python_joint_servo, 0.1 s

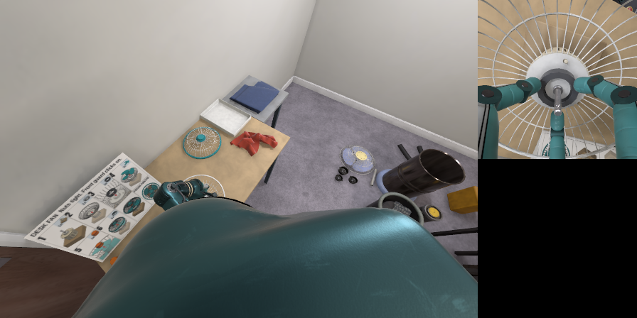R joints -22 -1 109 -42 -104 -101, 373 41 149, 0 0 -100, -36 93 0, 47, tips 0 -32 153, 27 16 152, -28 16 153. Torso joints 842. Base. Camera 92 -28 920, 44 -22 -87, -44 -90 0
arm.servo_j([-0.382, -0.024, 1.900, -0.726, -1.815, -1.760])
arm.gripper.move(0.047)
arm.move_thumb(0.000, -0.032, 0.153)
arm.move_index(0.027, 0.016, 0.152)
arm.move_middle(-0.028, 0.016, 0.153)
torso.move(0.842)
base.move(0.000, 0.000, 0.000)

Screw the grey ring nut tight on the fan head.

arm.servo_j([-0.345, -0.125, 2.007, -0.591, -1.502, -2.161])
arm.move_index(0.027, 0.016, 0.153)
arm.move_middle(-0.027, 0.016, 0.153)
